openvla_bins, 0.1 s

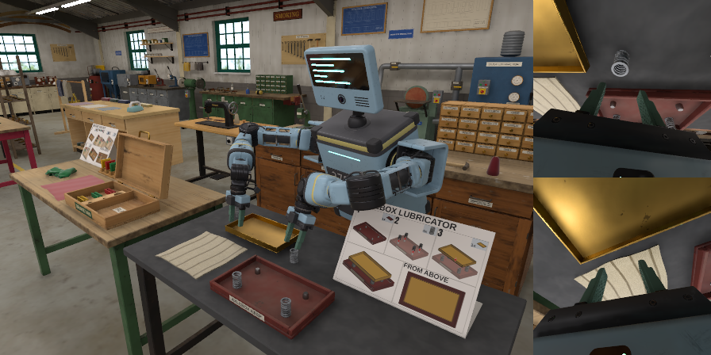R -128 182 1485, -9 97 22, 63 22 -74, 56. L 96 238 1310, -28 95 14, 53 27 -80, 56. Base. Camera 742, -2 -95 -32

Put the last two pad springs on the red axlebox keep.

126 122 146 130 130 127 130 128 128 129 128 128 128 129 128 128 128
